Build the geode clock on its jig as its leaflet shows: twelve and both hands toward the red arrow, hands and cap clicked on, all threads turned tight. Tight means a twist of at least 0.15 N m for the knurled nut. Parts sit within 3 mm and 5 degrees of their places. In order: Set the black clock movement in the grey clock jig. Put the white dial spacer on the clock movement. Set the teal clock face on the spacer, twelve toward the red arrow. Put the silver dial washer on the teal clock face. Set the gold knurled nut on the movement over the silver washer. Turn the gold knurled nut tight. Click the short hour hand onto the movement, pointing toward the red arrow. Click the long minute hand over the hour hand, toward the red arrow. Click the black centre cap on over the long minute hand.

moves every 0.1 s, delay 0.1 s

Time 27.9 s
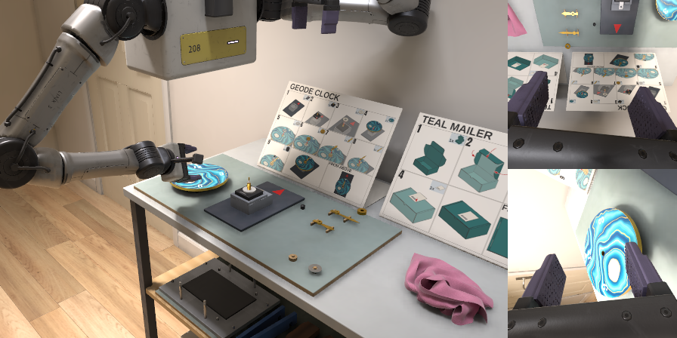C525 R457641555556537574515584447070e376597467 L535547539497600495444502583094e601539573

R477508507514510507500
R478510506514510507500
R478512507515509507500
R482515506515509507500
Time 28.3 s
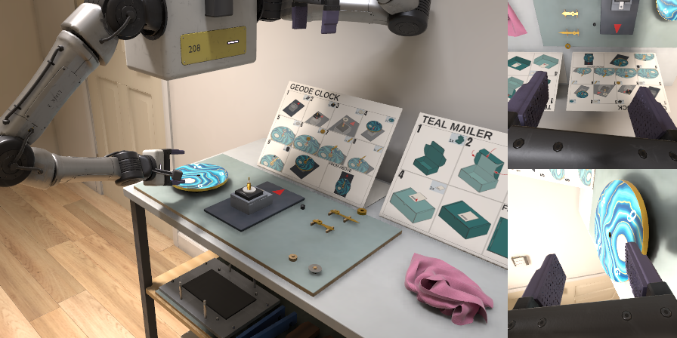C525 R447644558564527572499594466070e379596463 L535547539497600495444502583094e601539573

R485517505514509507500
R490515503511507505500
R495512501507504503500
R499507500504502502500
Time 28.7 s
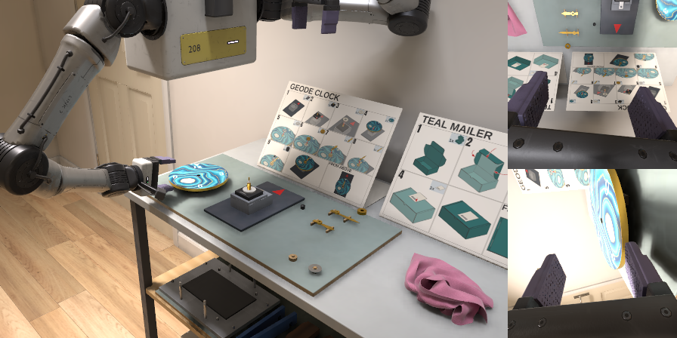C525 R441651560570520569488598484070e384600463 L535547539497600495444502583094e601539573

hold
hold
R500500500
hold
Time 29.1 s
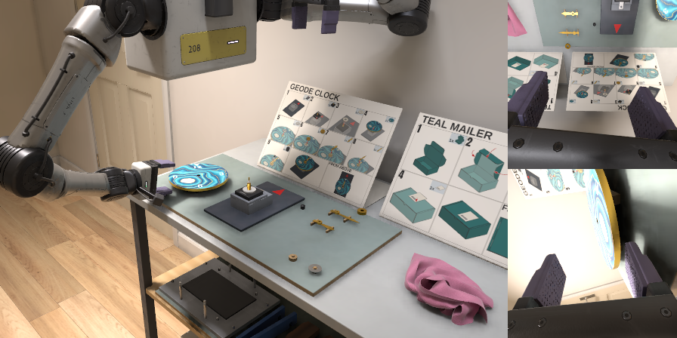C525 R441652560570519568486598487070e385600463 L535547539497600495444502583094e601539573

hold
R506502506
R512503511
R515504515
R515504514500501500500
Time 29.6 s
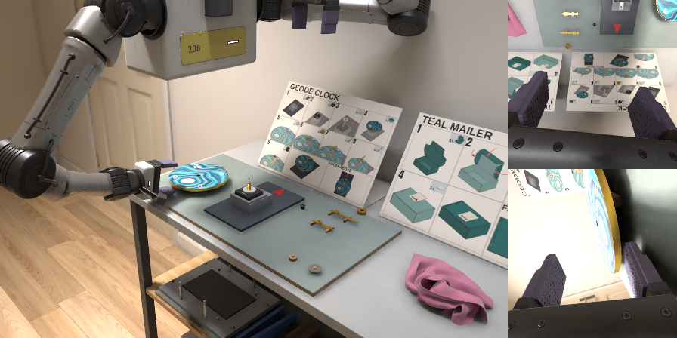C525 R444653563570519569486598487070e386604466 L535547539497600495444502583094e601539573

R513504513
R511503511
hold
R502500501
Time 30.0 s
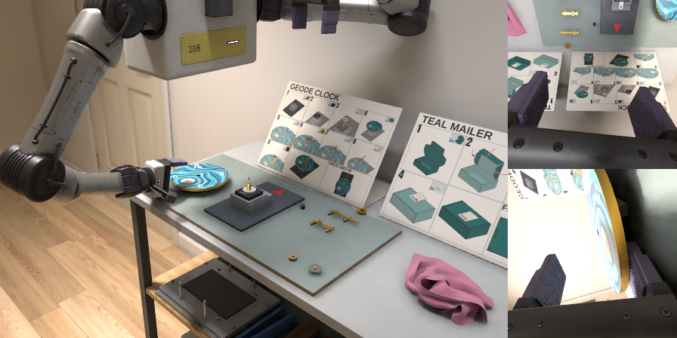C525 R449654568571519568486598487070e388607471 L535547539497600495444502583094e601539573

Re497499502
R500500500500500500460
R500500500500500500460
R500500500500500500460
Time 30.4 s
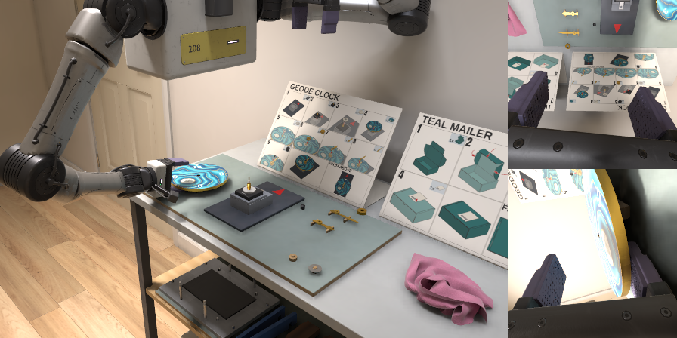C525 R449654568571519568486598487070e387607471 L535547539497600495444502583094e601539573

R500500500
hold
R500500500500500500460
R501500500500500500460
